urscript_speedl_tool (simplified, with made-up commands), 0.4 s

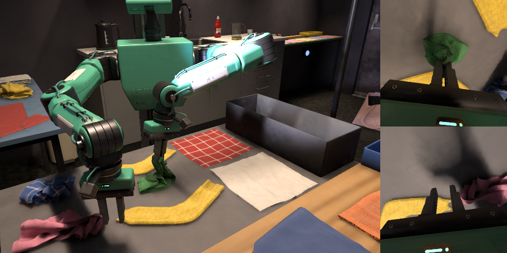R -189 459 527, 0 100 0, -100 0 -10, 26. L -107 448 786, -16 98 -13, -78 -20 -59, 6. Base. Camera 534, -1 40 92, 100 2 0

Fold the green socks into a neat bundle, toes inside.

right: speedl(in_tool([0.000, 0.000, 0.000, 0.00, 0.00, 0.00]), a=5)
right: rq_move(196)
left: speedl(in_tool([0.001, 0.074, 0.033, 0.24, -0.02, 0.08]), a=5)
left: rq_move(255)
set_base([0.000, 0.000, 0.000])
